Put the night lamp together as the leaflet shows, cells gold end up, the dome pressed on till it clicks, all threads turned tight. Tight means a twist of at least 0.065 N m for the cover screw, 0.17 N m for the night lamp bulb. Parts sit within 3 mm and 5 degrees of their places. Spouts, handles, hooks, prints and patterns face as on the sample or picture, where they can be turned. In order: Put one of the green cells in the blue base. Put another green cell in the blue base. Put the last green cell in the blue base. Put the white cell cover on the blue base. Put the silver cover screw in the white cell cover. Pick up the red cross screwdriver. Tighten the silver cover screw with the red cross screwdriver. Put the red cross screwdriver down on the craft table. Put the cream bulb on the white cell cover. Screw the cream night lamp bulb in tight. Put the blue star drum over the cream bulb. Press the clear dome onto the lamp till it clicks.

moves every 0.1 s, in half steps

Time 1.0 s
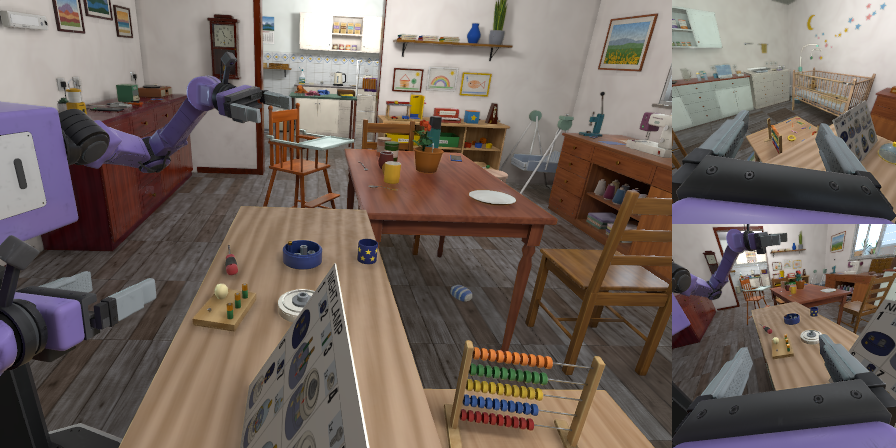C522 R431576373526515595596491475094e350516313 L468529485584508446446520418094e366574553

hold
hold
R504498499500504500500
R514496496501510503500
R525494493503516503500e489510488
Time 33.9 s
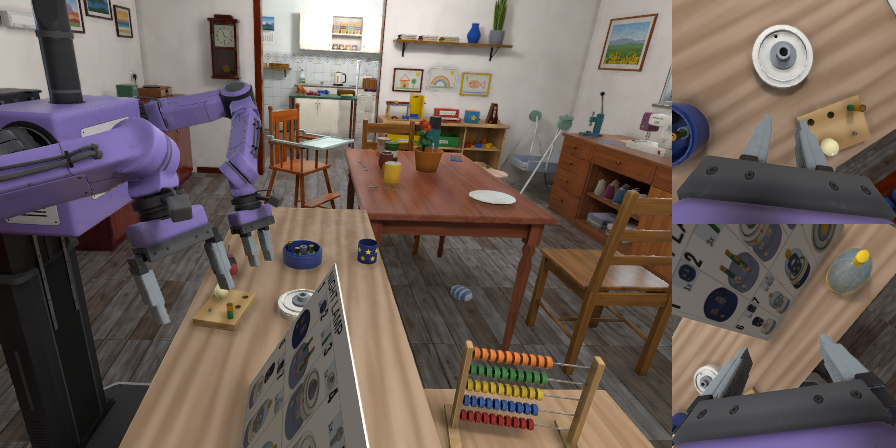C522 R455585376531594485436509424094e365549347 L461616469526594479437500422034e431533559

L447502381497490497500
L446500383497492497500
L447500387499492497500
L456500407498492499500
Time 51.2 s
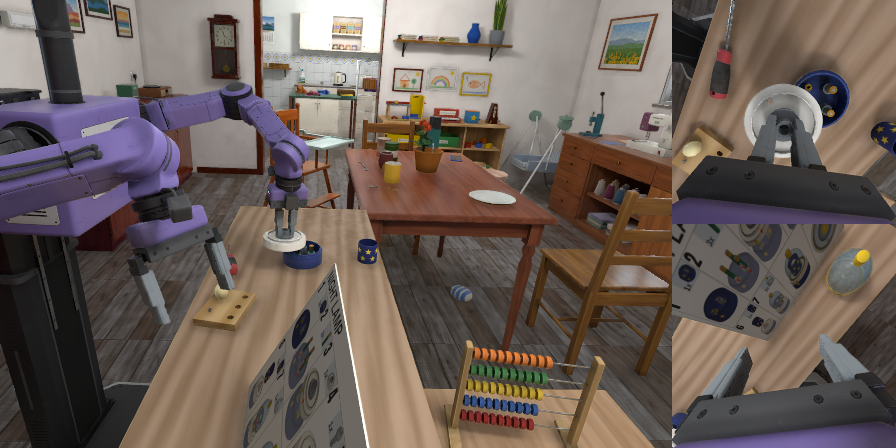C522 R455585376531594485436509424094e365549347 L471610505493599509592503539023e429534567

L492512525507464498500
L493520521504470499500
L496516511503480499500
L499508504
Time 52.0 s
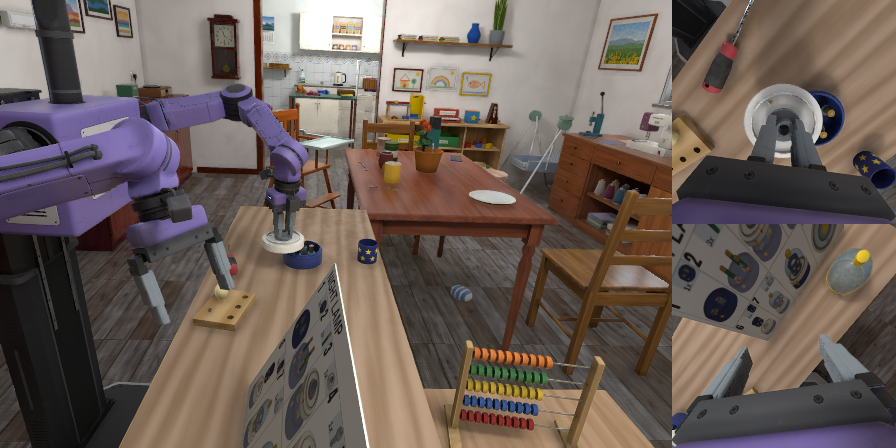C522 R455585376531594485436509424094e365549347 L469613509492599511580500560023e428535569

hold
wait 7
L519502514
L539506529500502500500
L558510543
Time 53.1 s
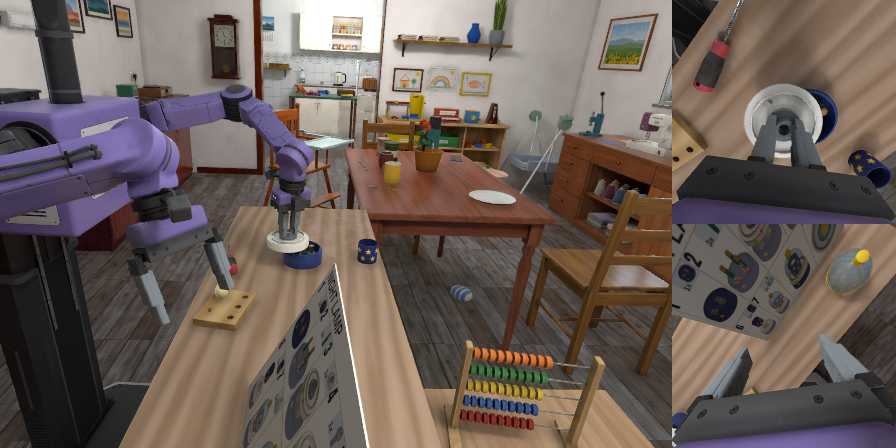C522 R455585376531594485436509424094e365549347 L473614512491599511580500560023e428536569

L561514546500502500500
L549520536
L531526522
L512526508
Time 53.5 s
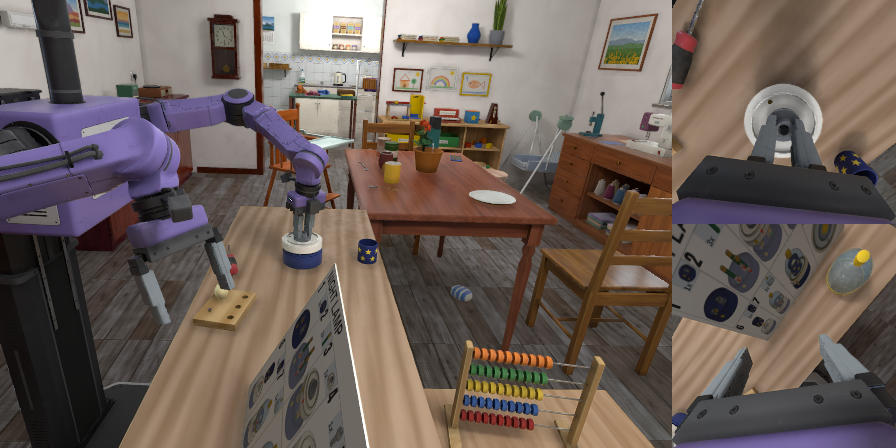C522 R455585376531594485436509424094e365549347 L481618518491599511581501559023e429538568

L503520503
L500512500
hold
hold
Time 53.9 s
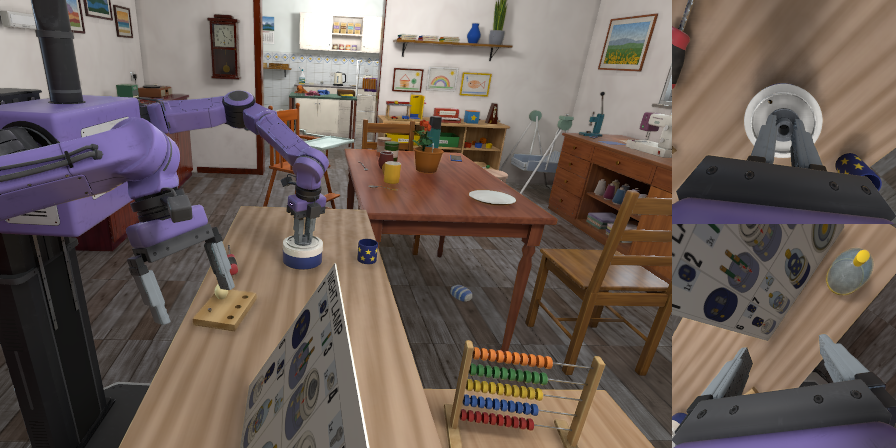C522 R455585376531594485436509424094e365549347 L482620518492599511581500559023e429540568

hold
L499500502500500500512
hold
hold
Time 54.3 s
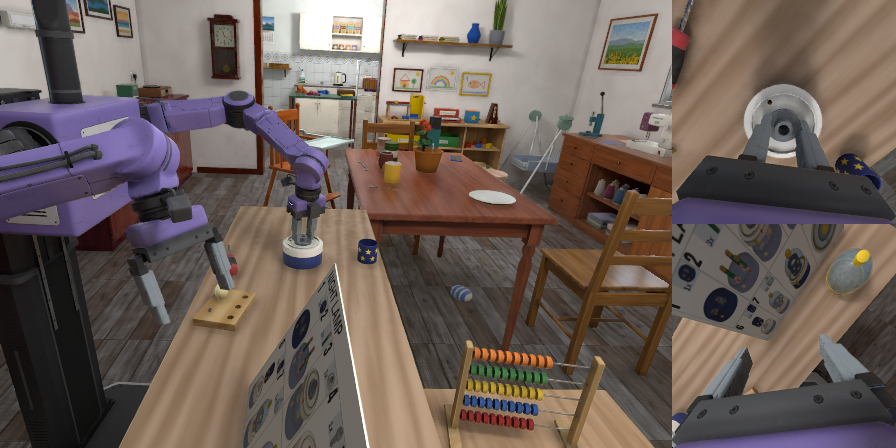C522 R455585376531594485436509424094e365549347 L482620519492599511581500559035e429540568

hold
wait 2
L497474495500502500500
L492454485500504500500
L472452454496514501500
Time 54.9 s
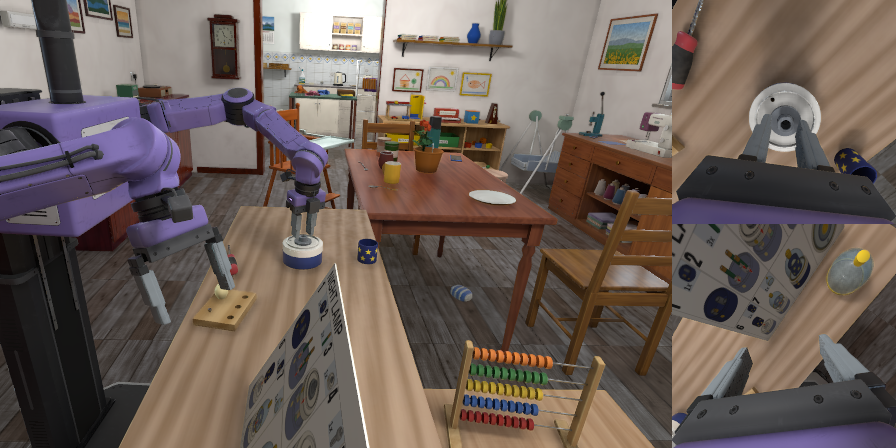C522 R455585376531594485436509424094e365549347 L481615517492599511582500558035e429538568

L452472420494524500500
L440492398494530500500
L437504393494530500494
L435512392494530500500
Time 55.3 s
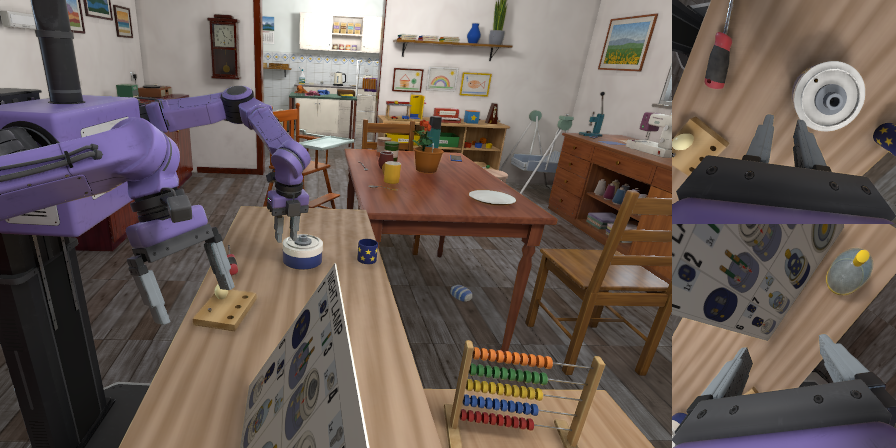C522 R455585376531594485436509424094e365549347 L470614499494599509591502542029e430536563

L435514392494532500500
L435514392492532500500
L435514392492532498500
L435514392492532498500
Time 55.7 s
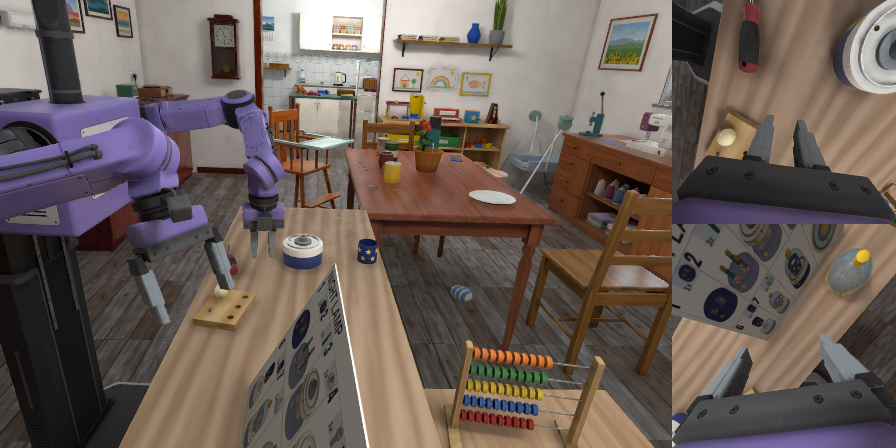C522 R455585376531594485436509424094e365549347 L458617479496600506597503523029e433538553

L435514392494532498500
L435512392494532498500
L437512393494530498500
L436514394494530498500
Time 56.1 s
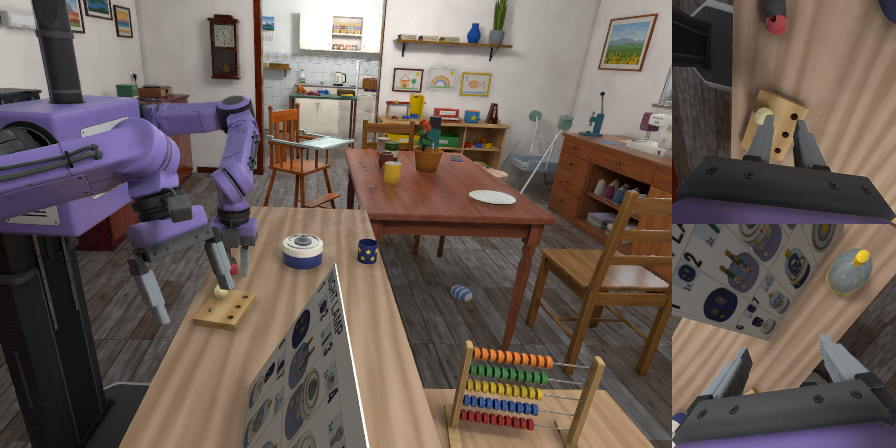C522 R455585376531594485436509424094e365549347 L448619461498600504600502505029e434540539

L439512399494530498500
L449510415494526498500
L463508438494518498500
L479504466496510499500
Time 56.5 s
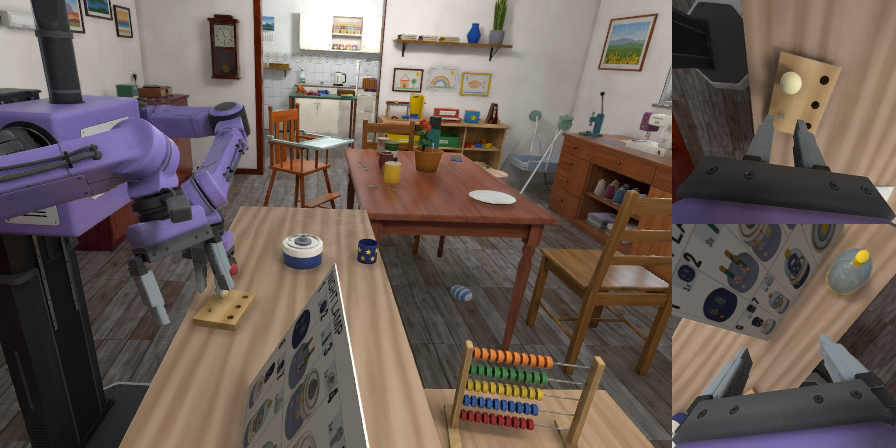C522 R455585376531594485436509424094e365549347 L438621444499600501599501488029e432543525

hold
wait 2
L500500500
hold
hold
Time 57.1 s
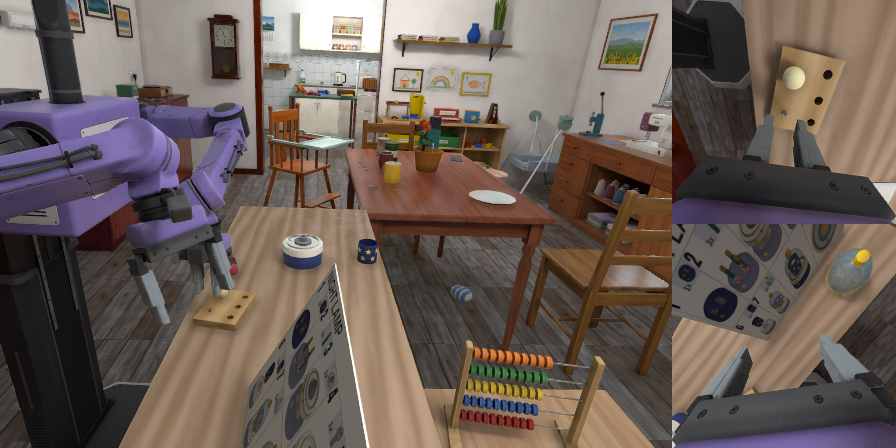C522 R455585376531594485436509424094e365549347 L437621443499600500599501487029e432544524

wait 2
L500522500501500498493
L500544500
L501556498
L501552498
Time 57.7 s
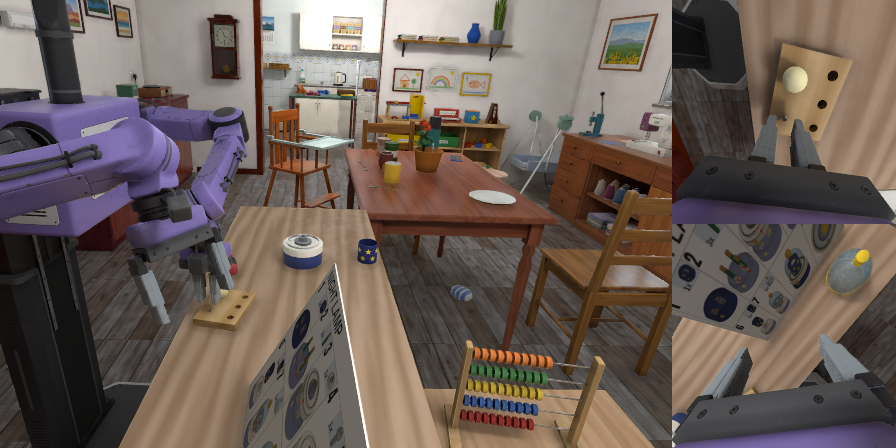C522 R455585376531594485436509424094e365549347 L437626443500600500599500487022e432547523

L500534500
hold
hold
hold
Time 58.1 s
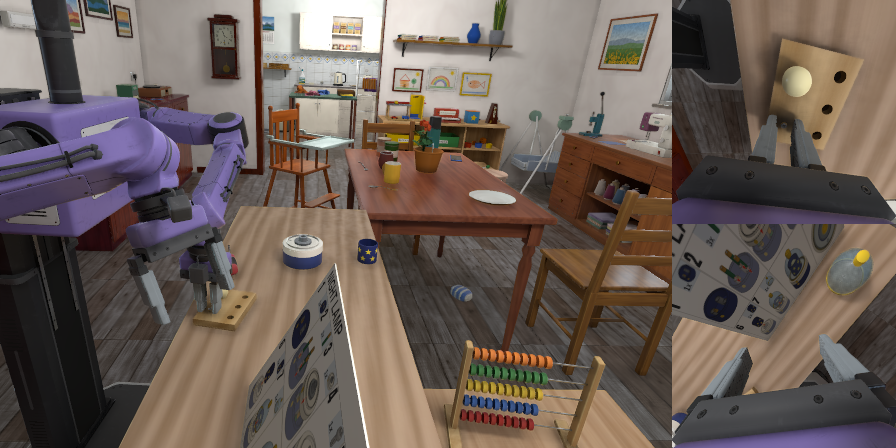C522 R455585376531594485436509424094e365549347 L437631443500600500599500487022e432550522

L500500500500500500478
hold
hold
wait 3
L501472503
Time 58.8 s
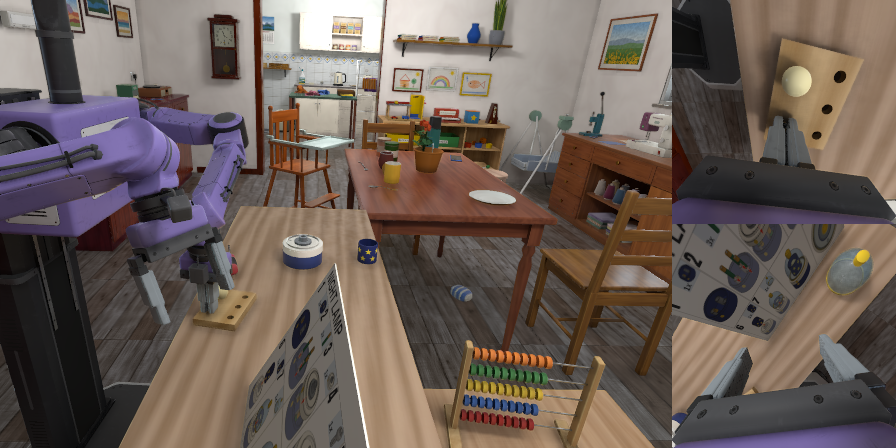C522 R455585376531594485436509424094e365549347 L437631443500600500599500487007e432550522

L503446509
L516426536
L529428568e510444570
L544440595
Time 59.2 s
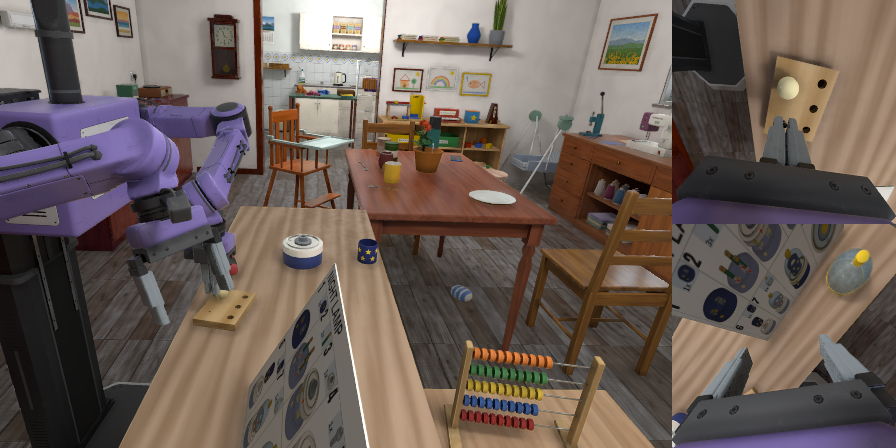C522 R455585376531594485436509424094e365549347 L440620449501600500599499487007e433542529

L550456608
L552472615
L552482615
L554490617
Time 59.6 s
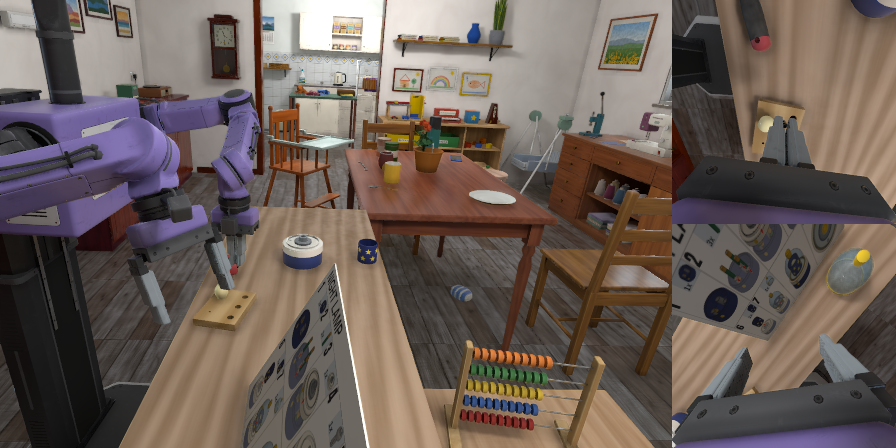C522 R455585376531594485436509424094e365549347 L449614469500600500599500487007e433536548

L554492617
L555494620
L554494617
L554494617
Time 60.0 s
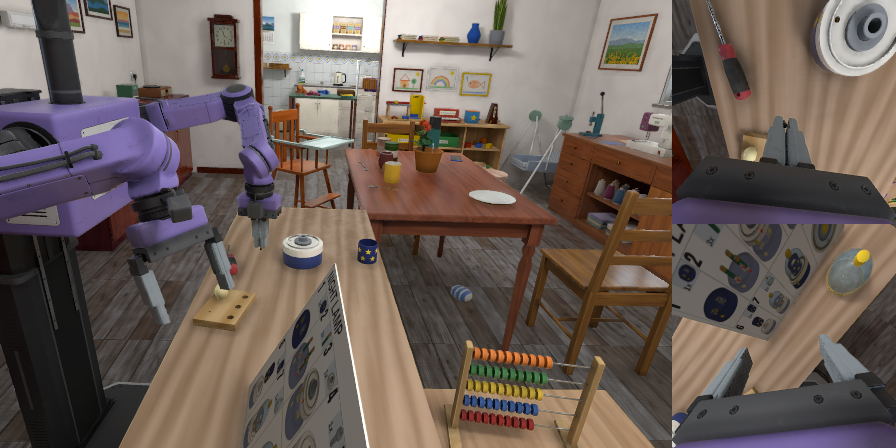C522 R455585376531594485436509424094e365549347 L459612490500600500599500487007e429535566

L552494615
L552494615
L552494610
L542496593
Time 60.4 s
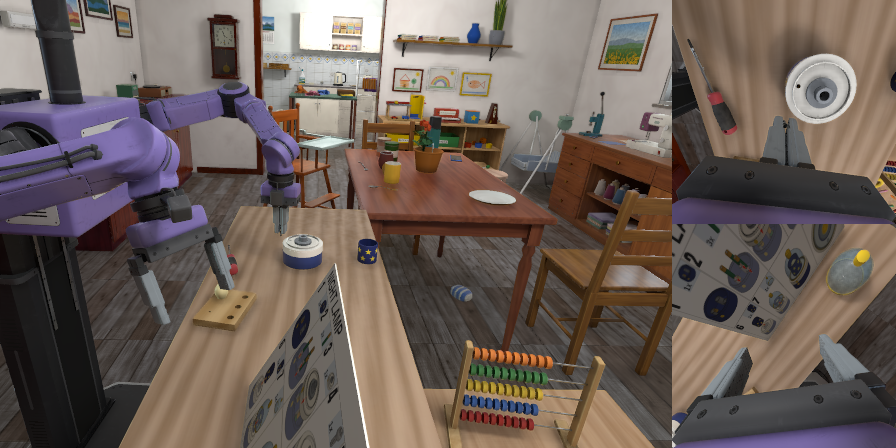C522 R455585376531594485436509424094e365549347 L468611509500600500599500486007e423534578

L531498568
L517498539
hold
hold
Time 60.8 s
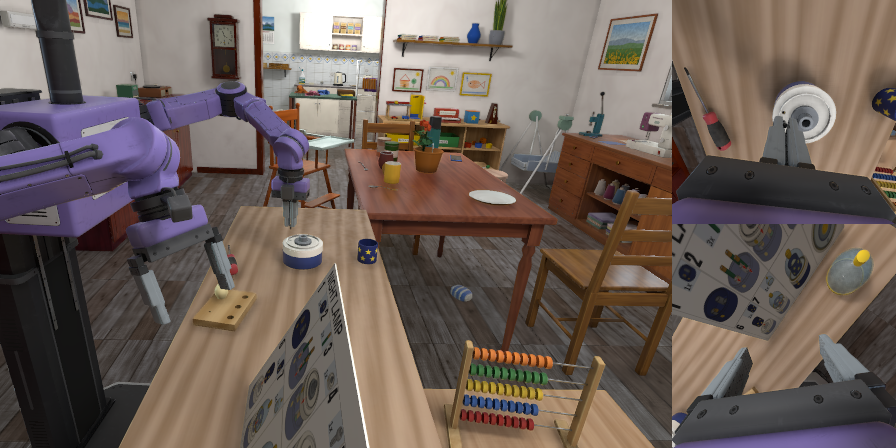C522 R455585376531594485436509424094e365549347 L473611520500600500599500487007e421534582

hold
hold
hold
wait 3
L500522500
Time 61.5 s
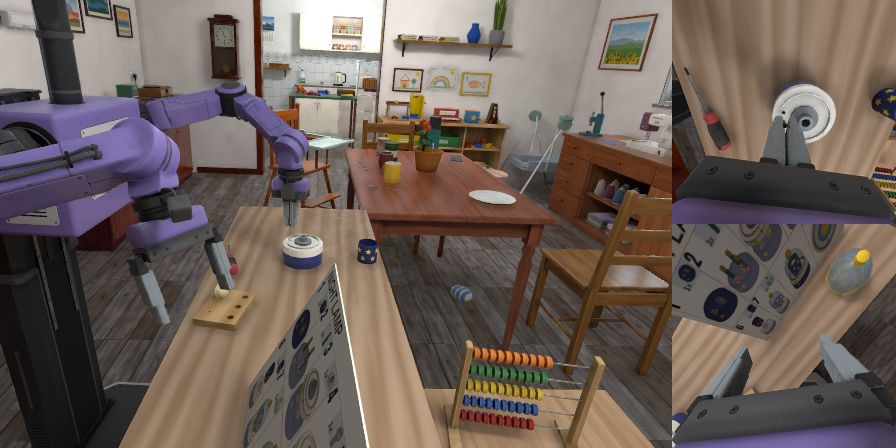C522 R455585376531594485436509424094e365549347 L473611520500600500599500487007e421534582

L500542500
L500550500
L500540500
L500528500
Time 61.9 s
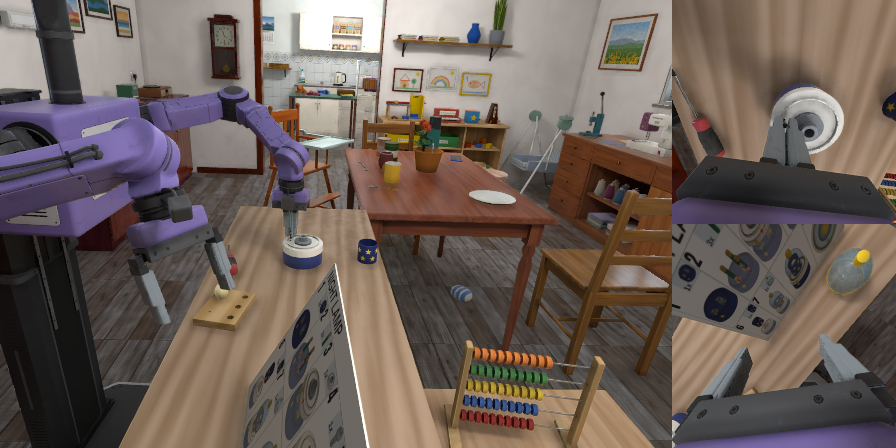C522 R455585376531594485436509424094e365549347 L473618520500600500599500487007e422537582

L497520501
L498512499
L500506500
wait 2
L500504500
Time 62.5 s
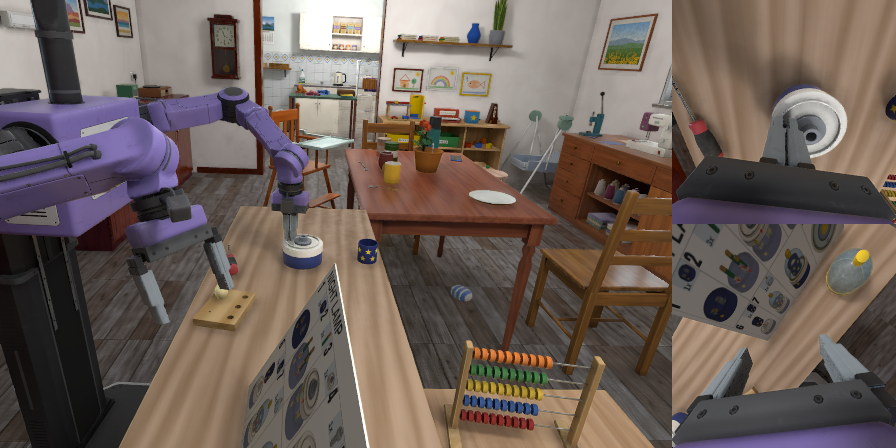C522 R455585376531594485436509424094e365549347 L473620520500600500599500487007e422538581

L502502501
hold
L501502503
hold
L497502503
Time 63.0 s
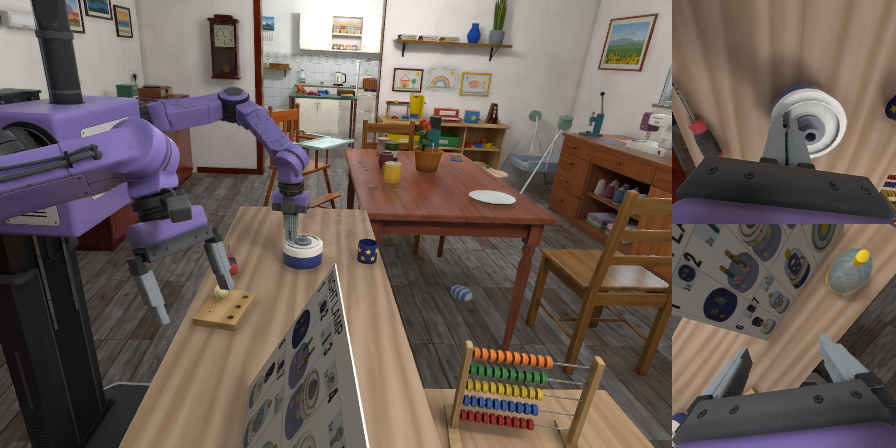C522 R455585376531594485436509424094e365549347 L473620520500600500599500487007e422538582

L496502501
hold
hold
L499502497
hold
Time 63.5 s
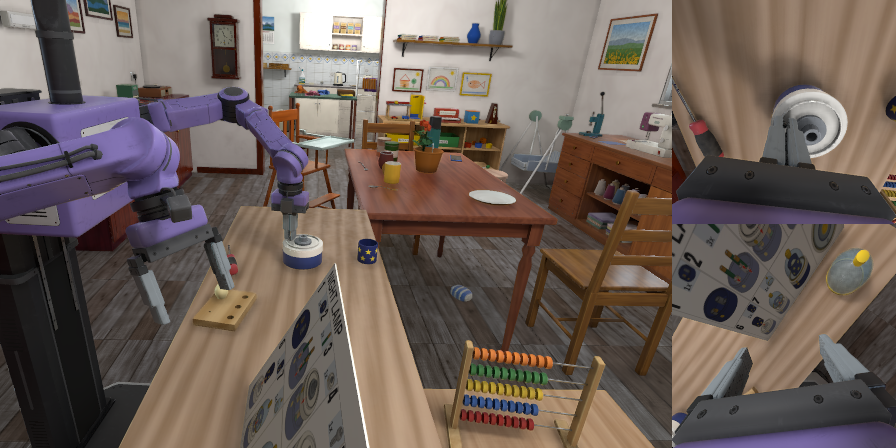C522 R455585376531594485436509424094e365549347 L473620520500600500599500487007e422538582

L501502498
L503504499
L502504501
hold
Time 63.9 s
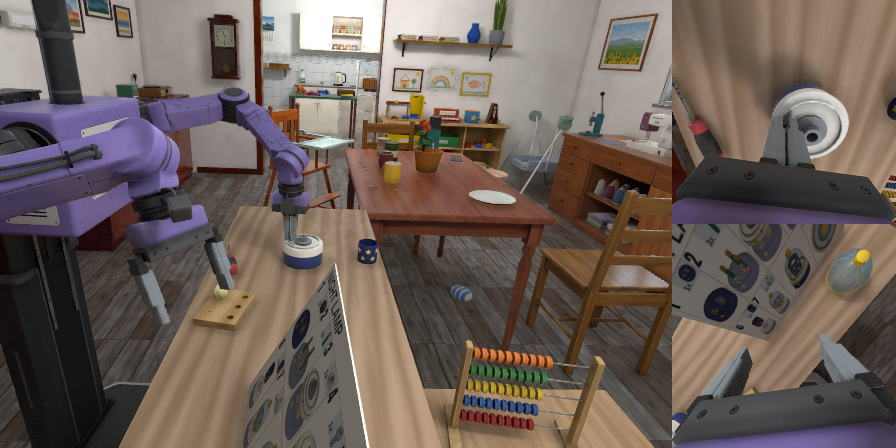C522 R455585376531594485436509424094e365549347 L473621520500600500599500487007e422539581

hold
hold
L499500502500500500510
L499500502500500500509
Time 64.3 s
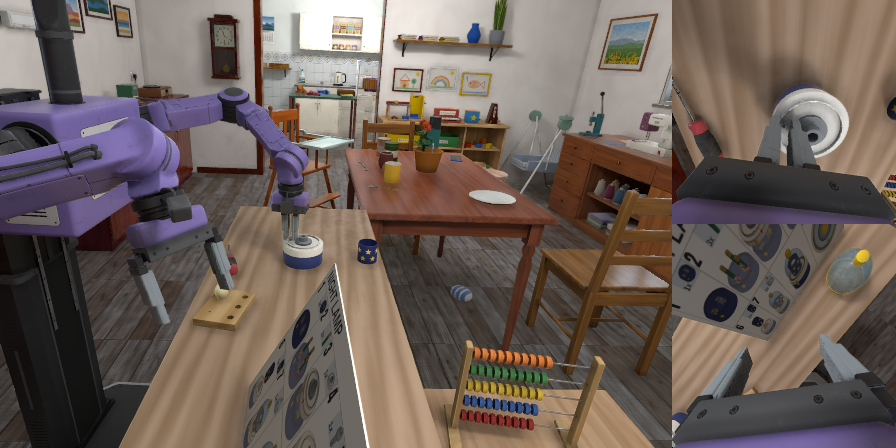C522 R455585376531594485436509424094e365549347 L473621520500600500599500487017e422539581

hold
hold
L500500500
hold
hold
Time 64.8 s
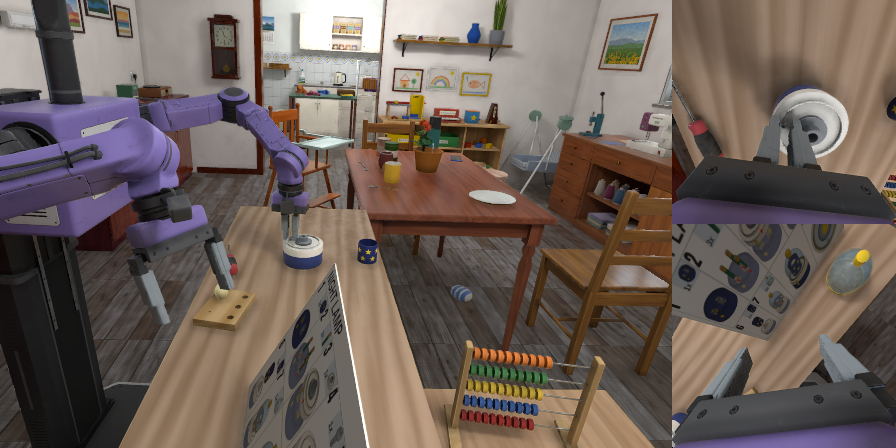C522 R455585376531594485436509424094e365549347 L473621520500600500599500487016e422539582

R496508528504504501466 L500482500
R490518558507506504500 L500462506
R484528591510510507500 L501448532
R482534612514512509500 L501450563
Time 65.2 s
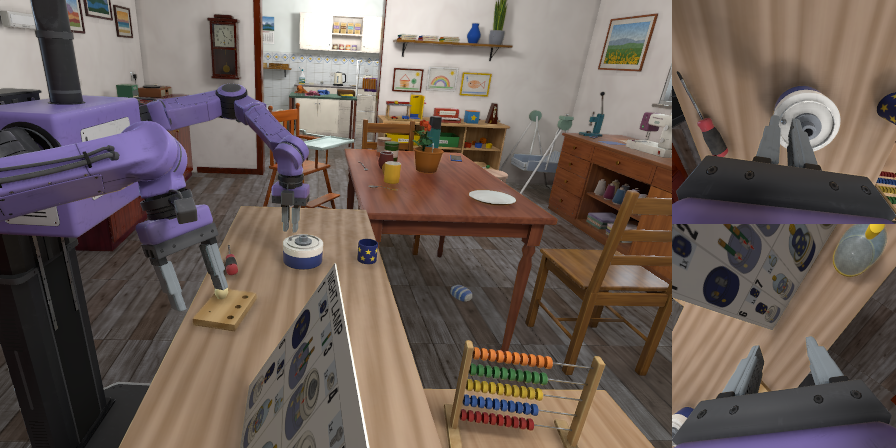C522 R453588387528595488432510427060e369547347 L473614523501600500599500487016e421536583

R480538626514514509500 L501460584
R479540629516514509500 L501470586
R477540629516514509500 L501480571
R477540627515514511500 L500488552
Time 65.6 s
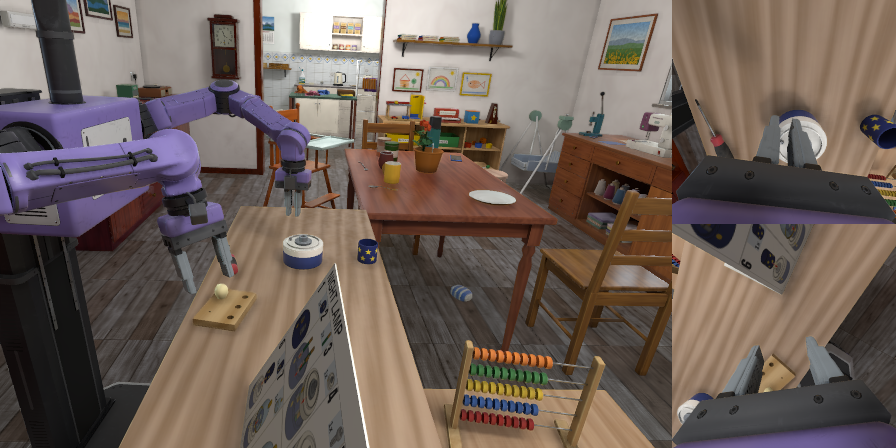C522 R450594408522597493426512434060e381541350 L473609537500600500599500487016e413534592

R477538627515514511500 L500494527
R479538628515514511500 L501498511
R479538628515516511500
R479538628515516511500e593506558 L500500500
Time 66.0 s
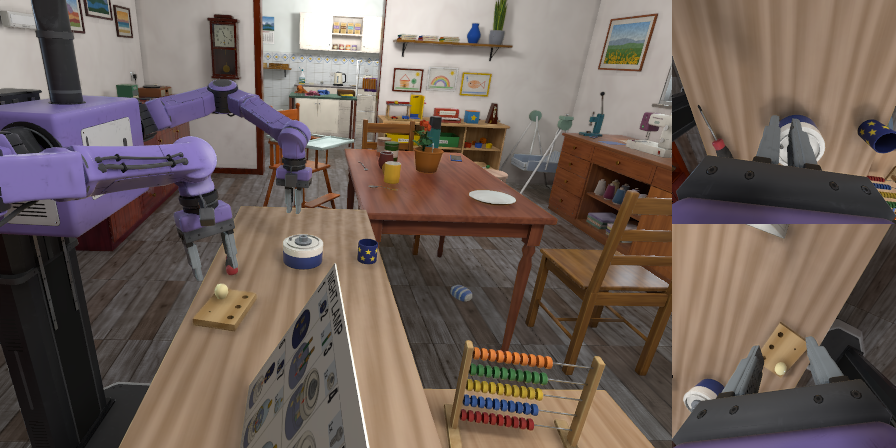C522 R446602434514599501419512443060e398537358 L473609540500600500599500487016e411534594

R479538628515514511500
R479538629515514511500
R479538629515514511500
R479538629515516511500
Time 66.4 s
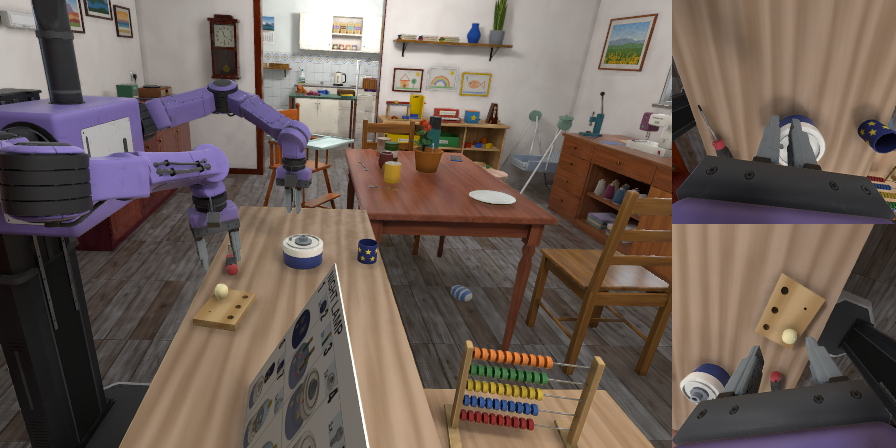C522 R442610457507599508413510452060e414540371 L473609540500600500599500487016e411534594

R479538629515516513500
R479538629515514513500
R481538628513514512500
R481536628513514512500
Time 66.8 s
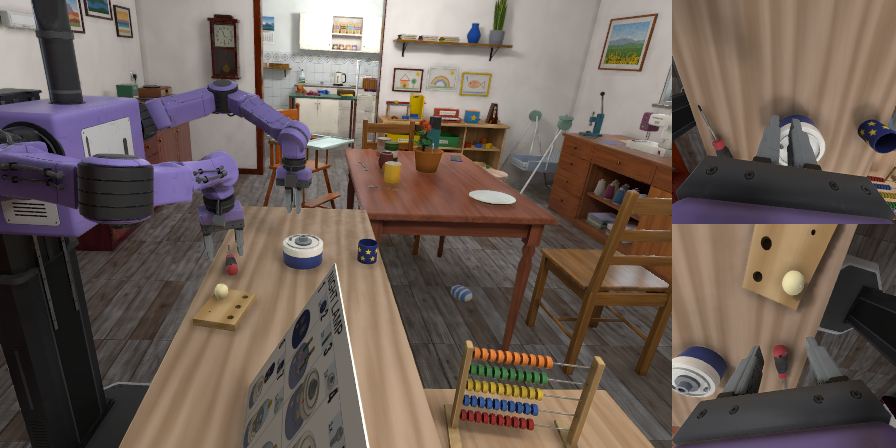C522 R438616478501599514409506460060e426547388 L473609540500600500599500487016e411534594

R481536628513514512500
R480534624513514512500
R484530604512512510500
R489522576508510507500
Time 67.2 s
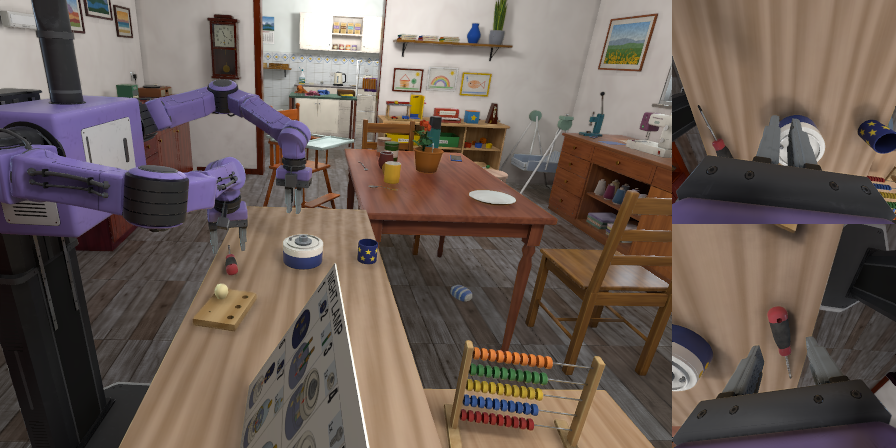C522 R434622500494598521405501468060e432555406 L473609540500600500599500487016e411534594

R495512542505506504500
hold
R501500504
hold
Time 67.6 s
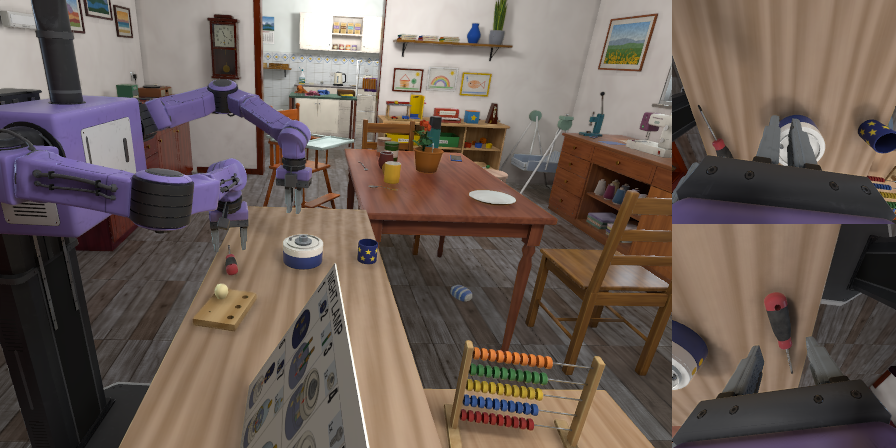C522 R434624505493597523404500471060e432557410 L473609540500600500599500487016e411534594

hold
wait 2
R499516504500500500488
R498530508
R496544511
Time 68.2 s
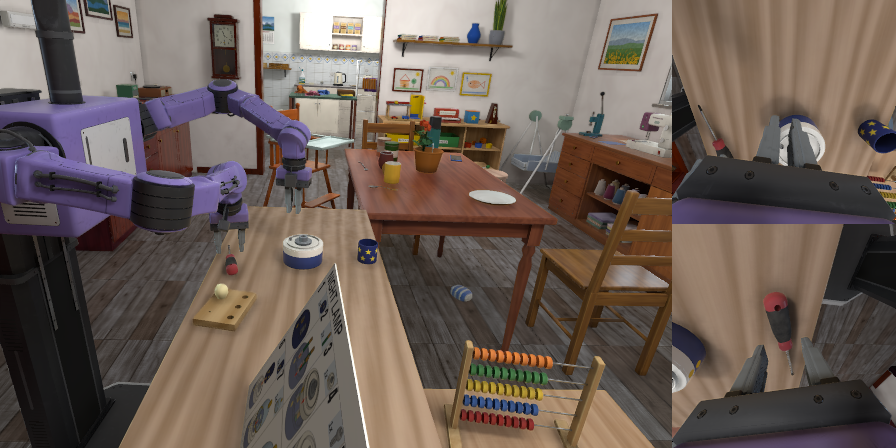C522 R433626506493597523404500471048e432559411 L473609540500600500599500487016e411534594

R496546513
R496544511
R497536510
R498522506
